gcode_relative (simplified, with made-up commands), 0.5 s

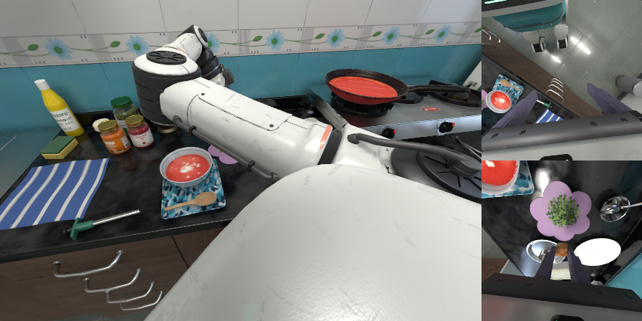R 446 -545 115, -40 -30 -87, 60 -80 1, 31. L 372 89 321, 0 0 -100, 0 100 0, 128. Camera 118 -68 456, 42 -60 -68, -82 -57 0

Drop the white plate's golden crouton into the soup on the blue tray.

T1 G91 G1 X19.4 Y117.5 Z0.5 A0.0 B-0.1 C-17.4 S29.1
